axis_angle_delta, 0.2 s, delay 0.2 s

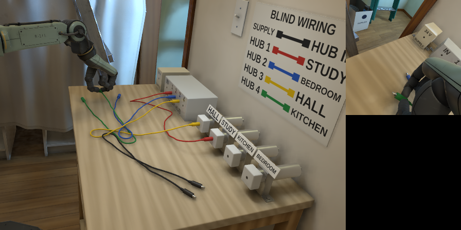R 449 202 868, -10 -3 -100, 96 26 -10, 0, tips 22 44 127, 25 67 130, 8 54 76, -14 52 68. Base. Camera 314 -866 1315, 35 83 -44, 94 -34 11

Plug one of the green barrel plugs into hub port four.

position: 0.9 -1.1 1.5; rotation: -0.08 0.73 -0.68 4.3; thumb: 0.3 1.8 -1.0; index: 0.4 -1.9 -1.2; middle: 0.0 0.0 0.0; ring: 0.0 0.1 -0.1
base: 0.0 0.0 0.0
